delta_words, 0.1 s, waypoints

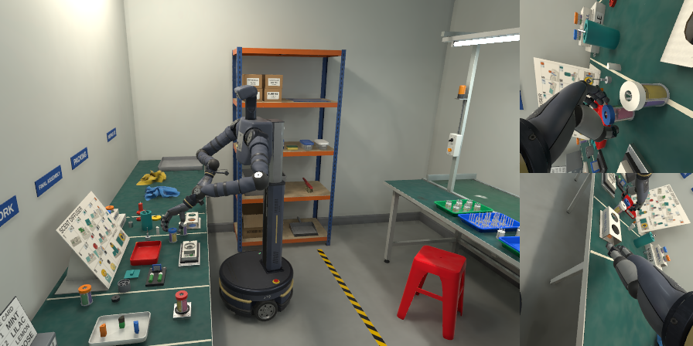R -332 764 2000, -18 98 5, -28 0 -96, 28, tips 55 104 74, 27 143 97, 4 150 106, -18 145 97, -40 123 85. L -419 759 1549, -12 82 -56, 98 0 -21, 53, tips 15 -14 125, 21 -81 125, 4 -84 125, -13 -83 122, -28 -84 109. Base. Camera 1620, 0 29 96, 100 -2 0

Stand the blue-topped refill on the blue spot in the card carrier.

R left 1 tipaway 0 open 1t500500499i500499501m500503496r500500500l500500500 L up 1 tipaway 0 close 4t500495499i500502500m500504500r500500500l500499500 B500500500
